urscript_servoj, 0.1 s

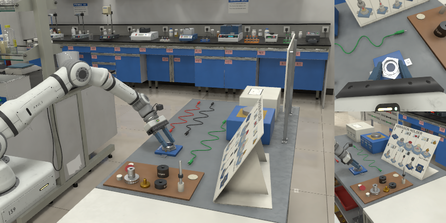R joints -67 60 68 -52 58 -66, 474 587 42, 65 -17 -74, -27 -96 -1, 45. Torso joints 514. Base. Camera 1007 -760 677, -35 88 -32, 93 36 -4
servoj([-1.1658, 1.0430, 1.1857, -0.9079, 1.0157, -1.1595])
rq_move(151)
set_torso([0.514])
set_base([0.000, 0.000, 0.0000])

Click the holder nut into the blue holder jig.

servoj([-1.1664, 1.0421, 1.1832, -0.9101, 1.0250, -1.1647])
rq_move(116)
